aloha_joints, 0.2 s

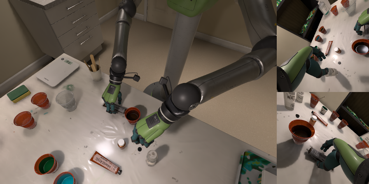R joints 58 -8 -80 38 40 -39 36, 658 129 27, -1 7 -100, 92 39 1, 45, tips 15 17 124, 24 77 125, 6 77 125, -10 40 66, -21 39 59. L joints 61 50 -62 69 70 -51 -10, 684 382 176, 4 11 -99, -92 39 1, 34, tips 15 -22 125, 24 -71 125, 6 -71 125, -10 -40 66, -22 -39 60. Camera 828 503 699, -38 -45 -81, -76 65 0
[1.062, 0.870, -1.088, 1.205, 1.227, -0.883, -0.174, 0.35, 0.015, -0.022, 0.125, 0.024, -0.071, 0.125, 0.006, -0.071, 0.125, -0.010, -0.040, 0.066, -0.022, -0.039, 0.060, 1.012, -0.137, -1.390, 0.657, 0.705, -0.676, 0.630, 0.46, 0.015, 0.017, 0.124, 0.024, 0.077, 0.125, 0.006, 0.077, 0.125, -0.010, 0.040, 0.066, -0.021, 0.039, 0.059]

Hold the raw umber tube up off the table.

[1.062, 0.870, -1.087, 1.205, 1.227, -0.883, -0.174, 0.35, 0.015, -0.022, 0.124, 0.024, -0.070, 0.125, 0.006, -0.072, 0.125, -0.010, -0.040, 0.066, -0.021, -0.039, 0.060, 1.016, -0.152, -1.428, 0.615, 0.737, -0.641, 0.628, 0.46, 0.015, 0.018, 0.124, 0.024, 0.076, 0.125, 0.007, 0.077, 0.125, -0.010, 0.040, 0.066, -0.021, 0.039, 0.060]
